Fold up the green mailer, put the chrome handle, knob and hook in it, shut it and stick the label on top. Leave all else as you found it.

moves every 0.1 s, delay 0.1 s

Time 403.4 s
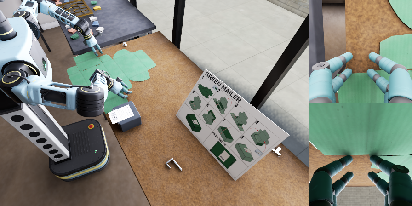C552 R458707430549582531448499586031t519477631i519525632m481523631r481477631e447626348 L397709528519597512551501414030t519523631i519477631m481475631r481522630e319628540

R477506485 L485504491m500500501
R488500491t501498500i500501500 L495499496m500500501r500505501
R500491495e499491496 L503490501r500504502
R509481498i500501500 L508480504500500500500m500500501
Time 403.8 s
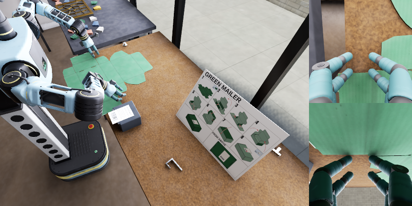C552 R452707425549582530449499586030t518477631i519524631m481523631r481477631e446627345 L393709526519597511550500413030t519523631i519477631m481476631r481525631e313628538

R515473499t501500500 L511472506r500499500
R512476499t500501500i500499500 L509476505m500501499r500496499
R507484499 L506484503
Rt499501500
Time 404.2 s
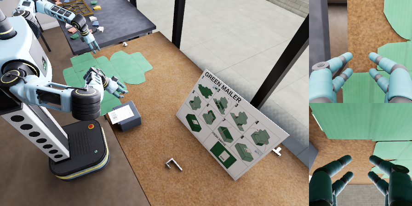C552 R456700425549582529449499586032t519476631i519524631m481523631r481477631e445622342 L396701528519597511550500413030t519523631i519477631m481476632r481525632e314627538

hold
L499500499
hold
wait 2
R500501500
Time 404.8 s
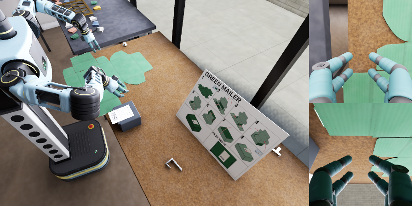C552 R456699425549582529449499586030t518477631i519524631m481523631r481477631e445621342 L397700528519597512550500413030t519523631i519477631m481477631r481524631e314627538

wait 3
L499500499
hold
hold
B496501502
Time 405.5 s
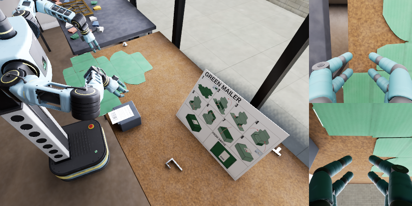C552 R456699425549582529449499586030t518477631i519524631m481523631r481477631e445621342 L397700528519597512550500413030t519523631i519477631m481477631r481524631e314627538

B486502507
B472504515
B458506523
B447507528
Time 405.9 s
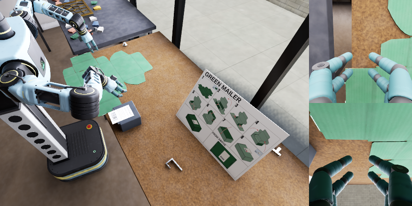C552 R452700427548582530448499585030t518477631i519524631m481523631r481477631e441621343 L390701528519598512552501415030t519523631i519477631m481477631r481524631e306627536

B441508531
B440508532
B444508531
B451507527
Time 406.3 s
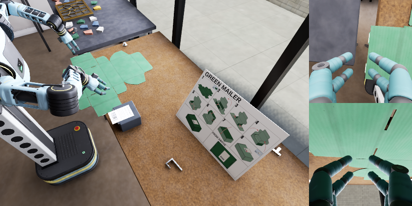C552 R425699430546582534440500580030t518477631i519524631m481523631r481477631e424621346 L355700526518597514559500419030t519523631i519477631m481477631r481524631e272627527

B462506520
B476503512
hold
hold
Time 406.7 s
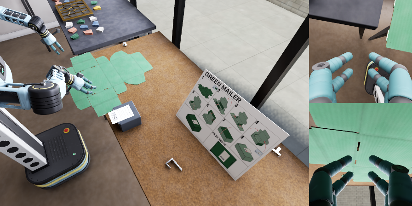C552 R408699431544582537436500577030t518477631i519524631m481523631r481477631e411621347 L332700522518597515564500423030t519523631i519477631m481477631r481524631e250627519

hold
hold
hold
hold
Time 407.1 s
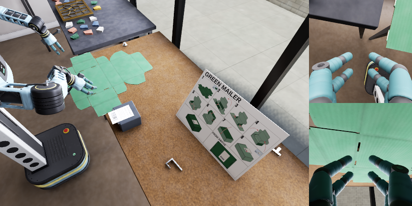C552 R409700432543582537436499576030t518477631i519524631m481523631r481477631e411621347 L333701523517597515564500423030t519523631i519477631m481477631r481524631e249627519

hold
hold
hold
hold
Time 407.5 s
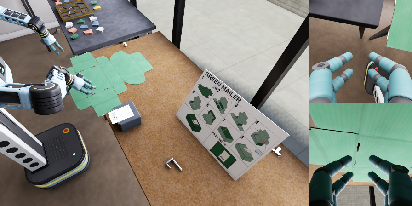C552 R408699431543582537436499576030t518477631i519524631m481523631r481477631e411621347 L332700523517597515564500423030t519523631i519477631m481477631r481524631e249627519

hold
R495498497505508503500t500492500i500508500m500508500r500492500 L517498489500501499500t500508500i500491500m500492500r500508500
R491497495510516506500t500486500i500514500m500514500r500486500 L535496478501502499500t500520500i500480500m500480500r500520500
R487496493514523508500 L549495470501503499500t500531500i500469500m500469500r500531500
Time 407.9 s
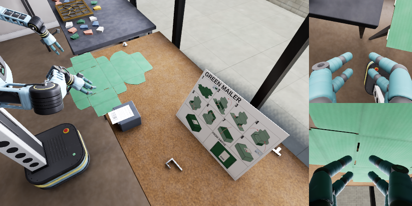C552 R408699431543582537437498578033t518475631i519525631m481524631r481476631e411622347 L333700522517597515564500423033t519525631i519476631m481476631r481525631e250626519

R486496492515525509500 L553494467501503499500t500525500i500474500m500474500
R486496493515525509500 L553494466501504498500
R487497494515525509500 L553494466r500507499e566491510
R488498498515524509500 L553494467501504497500e567490504
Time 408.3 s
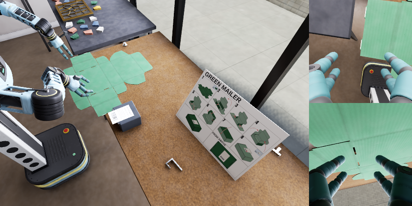C552 R404698429546580538462479590057t518463631i519537631m481536631r481464631e411626344 L351699512518597515561501421092t519555632i519447632m481447632r481553632e271624527

R490500501515524509500 L553494467e565493499
R491501503515524509500e500514508 L553494467501504497500e563495495
R491502503515525509500 L553494467
R490501503515525509500 L553494468501504497500
